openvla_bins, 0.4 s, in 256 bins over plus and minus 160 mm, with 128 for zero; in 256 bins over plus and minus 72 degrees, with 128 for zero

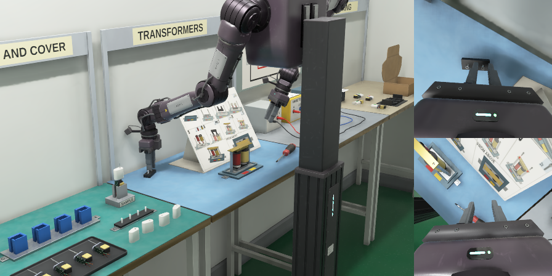R 270 -87 2376, -40 90 17, -22 -28 93, 40. L -225 113 2196, 2 96 29, 29 -28 91, 22. Base. Camera 774, -1 -96 -29

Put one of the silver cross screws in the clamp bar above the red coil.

128 128 128 128 128 128 92 128 128 128 128 128 128 8 128 128 128
